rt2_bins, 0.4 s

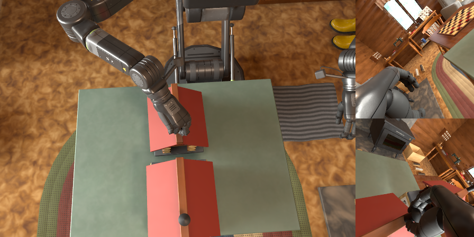R 547 -193 972, 13 0 -99, 75 66 10, 13, tips 16 30 124, 24 58 126, 7 58 125, -10 43 56, -22 42 51. L 575 341 932, 33 8 -94, -94 6 -33, 42, tips 14 -18 124, 24 -75 125, 6 -75 126, -10 -40 66, -21 -39 60. Base. Camera 854 -219 1850, -36 3 -93, 7 100 0

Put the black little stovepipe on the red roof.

0 128 128 128 128 128 128 180 128 121 128 128 138 128 128 137 128 128 127 130 128 127 129 128 128 128 128 128 128 143 128 128 128 128 128 128 128 128 128 128 128 128 128 128 128 128 128 128
